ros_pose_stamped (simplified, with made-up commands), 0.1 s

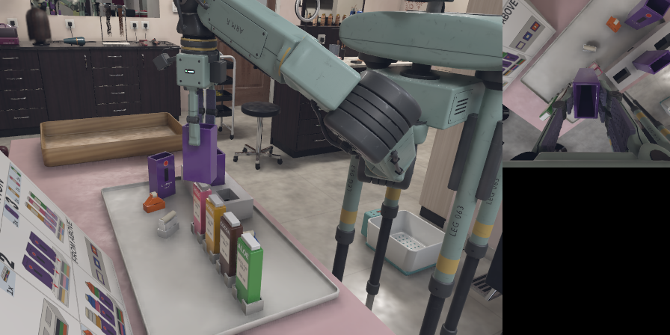R 565 -215 1105, 0 1 -100, -84 -54 -1, 36. Base. Camera 978 371 1343, -63 -67 -40, -74 67 5
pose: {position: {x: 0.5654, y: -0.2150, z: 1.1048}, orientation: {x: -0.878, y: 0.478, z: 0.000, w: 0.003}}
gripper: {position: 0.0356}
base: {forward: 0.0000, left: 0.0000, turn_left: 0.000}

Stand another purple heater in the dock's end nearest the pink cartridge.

pose: {position: {x: 0.5226, y: -0.2422, z: 1.1048}, orientation: {x: -0.790, y: 0.613, z: -0.003, w: 0.000}}
gripper: {position: 0.0297}
base: {forward: 0.0000, left: 0.0001, turn_left: 0.000}
